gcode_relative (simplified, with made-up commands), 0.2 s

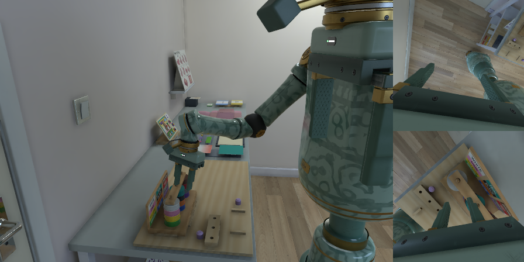R 508 -89 157, 16 8 -98, 83 -55 9, 40. L 292 450 500, 0 0 -100, 0 -100 0, 110. Base. Camera 441 725 611, 2 -95 -31, -100 -1 -3

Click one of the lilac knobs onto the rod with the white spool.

T1 G91 G1 X-6.0 Y11.0 Z-6.5 A1.7 B-2.2 C-7.7 S38.6
